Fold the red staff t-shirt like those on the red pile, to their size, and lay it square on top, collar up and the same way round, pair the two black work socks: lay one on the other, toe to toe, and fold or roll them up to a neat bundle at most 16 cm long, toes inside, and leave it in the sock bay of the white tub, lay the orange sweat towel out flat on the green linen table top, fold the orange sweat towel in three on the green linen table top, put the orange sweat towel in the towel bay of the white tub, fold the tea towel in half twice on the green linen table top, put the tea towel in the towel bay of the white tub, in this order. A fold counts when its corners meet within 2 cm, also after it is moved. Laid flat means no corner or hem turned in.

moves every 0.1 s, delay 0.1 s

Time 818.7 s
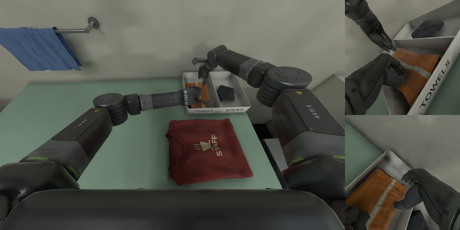C557 R544630403504599485489515598071t515504625i521589625m504590625r487590622l472590609e575563315 L532641370511597521455524414000t515458623i520446625m504446625r487450622l473449610e442586312 E500554

R497501499501498501500t500504500i500495500m500495500r500496500l500496500
R496500499501498500500t500504500m500495500r500495500
R497500499501498500500t500504500i500495500m500495500r500495500l500496500
R496500499t500504500
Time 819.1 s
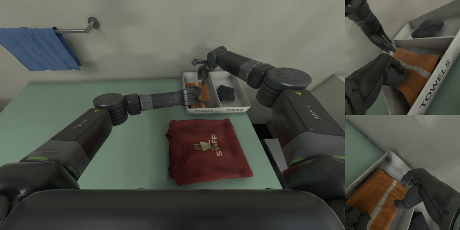C557 R543631403504599486487514598061t515508625i521584625m504585625r487586622l472586609e575564314 L532641370511597521455524414000t515458623i520446625m504446625r487450622l473449610e442586312 E500554

R497501498501499500500t500504500i500495500m500495500r500495500l500496500
R496500499501499501500t500504500
R497500499501498501500t500504500i500495500m500495500r500495500l500495500
R497500499t500504500
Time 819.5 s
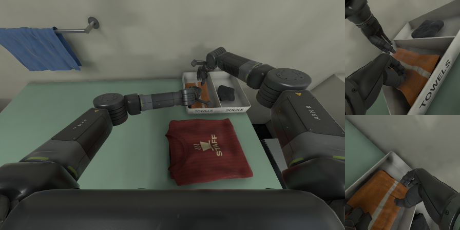C557 R542632403504599488485513598050t515513625i521578625m504578625r487579622l472581609e575564314 L532641370511597521455524414000t515458623i520446625m504446625r487450622l473449610e442586312 E500554

R497501499501498500500t500504500i500496500m500496500r500495500l500495500
R497500499t500504500l500497500e499498500
R497500499502499500500i500498500m500499500r500496500l500496500
R497499499502499501500t501513498i500493499m500496499
